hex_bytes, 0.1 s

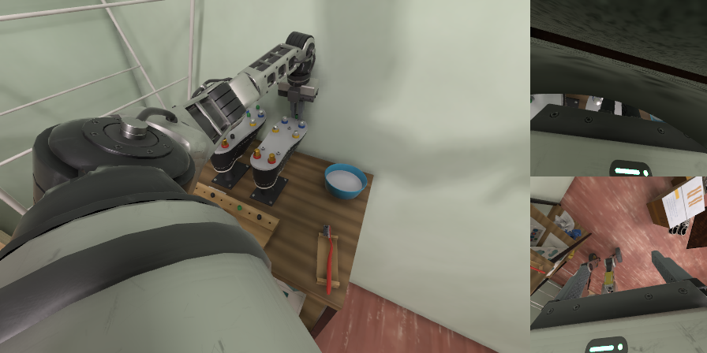R 431 264 -130, 0 100 0, 53 0 -85, 110. L 106 350 659, 9 98 19, 90 0 -44, 12. Base. Head 58 44. Camera 526, 0 69 72, 100 0 0

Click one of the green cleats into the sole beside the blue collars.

800800800800800800000800800800800800800FFF800800800800800
